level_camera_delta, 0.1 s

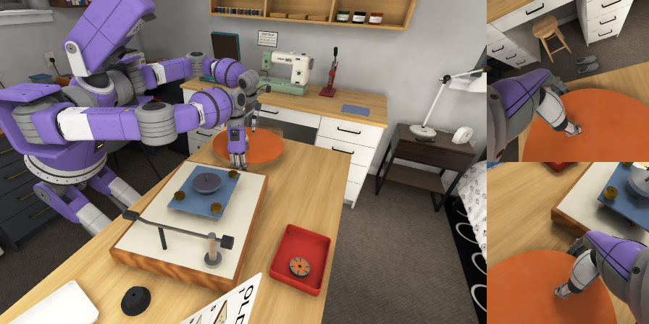R 26 516 792, 26 88 41, -13 45 -88, 72, tips 15 4 124, 21 91 125, 4 91 125, -12 91 122. L 68 517 1025, 4 89 -46, -14 -45 -88, 72, tips 15 -4 125, 21 -91 126, 4 -91 125, -12 -91 122. Base. Camera 1423, 2 56 83, 100 -3 0

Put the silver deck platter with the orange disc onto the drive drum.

R501506504500500500501t500501500i500500500m500500500r500500500 L500506496500500500499t500500500i500500500m500500500r500500500 B500500500
